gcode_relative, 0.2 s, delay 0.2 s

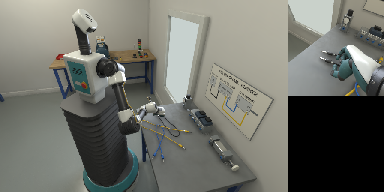R 309 -359 34, 26 31 -91, 76 -65 0, 10, tips 17 29 106, 18 63 107, 6 43 74, -10 40 65, -22 39 60. Base. Camera -636 -725 892, 74 39 -55, 46 -89 -1

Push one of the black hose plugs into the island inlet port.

G91 G1 X2.0 Y1.1 Z-11.9 A0.0 B0.0 C0.0 S10.8
